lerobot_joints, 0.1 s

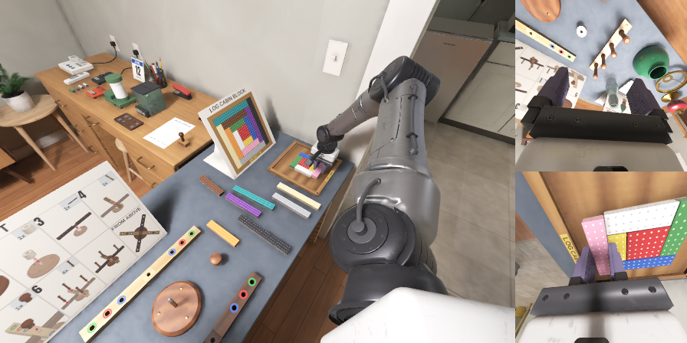R joints 48 110 -116 82 132 -32 59, 45 -767 39, 0 0 -100, 90 -43 0, 24. L joints 97 23 -85 103 98 -96 80, 479 42 335, 0 0 -100, 0 100 0, 94. Torso joints 401. Base. Head -79 47. Camera 175 -78 711, 13 -67 -73, -98 -19 0
{"right_j1.pos": 48.2, "right_j2.pos": 109.8, "right_j3.pos": -115.8, "right_j4.pos": 81.5, "right_j5.pos": 131.9, "right_j6.pos": -32.3, "right_j7.pos": 59.5, "right_grip.pos": 26, "left_j1.pos": 97.2, "left_j2.pos": 23.5, "left_j3.pos": -84.7, "left_j4.pos": 102.7, "left_j5.pos": 98.3, "left_j6.pos": -96.4, "left_j7.pos": 80.0, "left_grip.pos": 100, "t1.pos": 401.4, "forward.pos": 0.0, "left.pos": 0.0, "turn_left.pos": 0.0, "pan.pos": -78.9, "tilt.pos": 47.1}

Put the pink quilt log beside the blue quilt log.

{"right_j1.pos": 48.5, "right_j2.pos": 109.5, "right_j3.pos": -116.2, "right_j4.pos": 81.2, "right_j5.pos": 132.1, "right_j6.pos": -32.2, "right_j7.pos": 59.3, "right_grip.pos": 0, "left_j1.pos": 97.2, "left_j2.pos": 23.5, "left_j3.pos": -84.7, "left_j4.pos": 102.7, "left_j5.pos": 98.3, "left_j6.pos": -96.4, "left_j7.pos": 80.0, "left_grip.pos": 100, "t1.pos": 401.4, "forward.pos": -0.1, "left.pos": -0.2, "turn_left.pos": 0.0, "pan.pos": -78.8, "tilt.pos": 47.1}
